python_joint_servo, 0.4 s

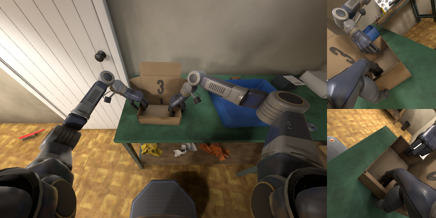R joints 29 84 -93 71 106 -70 -57, 520 -89 34, 2 -21 -98, -9 97 -22, 36, tips 15 24 124, 24 77 125, 6 72 126, -10 41 67, -21 39 59. L joints 36 62 -60 65 95 -88 -73, 537 138 52, 1 -15 -99, 6 99 -14, 31, tips 15 -23 125, 24 -69 125, 7 -70 126, -10 -40 66, -22 -39 59. Torso joints 495. Base. Head 0 50. Camera 109 1 552, 64 0 -77, 0 -100 0
right.servo_j([0.501, 1.468, -1.630, 1.236, 1.849, -1.230, -1.003])
right.gripper.move(0.036)
right.move_thumb(0.015, 0.024, 0.124)
right.move_index(0.024, 0.077, 0.125)
right.move_middle(0.006, 0.072, 0.126)
right.move_ring(-0.010, 0.041, 0.067)
right.move_little(-0.021, 0.039, 0.059)
left.servo_j([0.632, 1.087, -1.044, 1.133, 1.654, -1.536, -1.271])
left.gripper.move(0.031)
left.move_thumb(0.015, -0.023, 0.125)
left.move_index(0.024, -0.069, 0.125)
left.move_middle(0.007, -0.070, 0.126)
left.move_ring(-0.010, -0.040, 0.066)
left.move_little(-0.022, -0.039, 0.059)
torso.move(0.495)
base.move(0.000, 0.000, 0.000)
head.move(0.000, 0.871)

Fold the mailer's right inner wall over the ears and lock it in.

right.servo_j([0.508, 1.463, -1.629, 1.230, 1.851, -1.231, -1.009])
right.gripper.move(0.030)
right.move_thumb(0.015, 0.030, 0.124)
right.move_middle(0.006, 0.072, 0.125)
right.move_ring(-0.010, 0.040, 0.067)
left.servo_j([0.625, 1.082, -1.051, 1.112, 1.650, -1.540, -1.275])
left.move_thumb(0.015, -0.024, 0.125)
left.move_middle(0.007, -0.069, 0.126)
left.move_ring(-0.010, -0.039, 0.069)
left.move_little(-0.021, -0.039, 0.059)
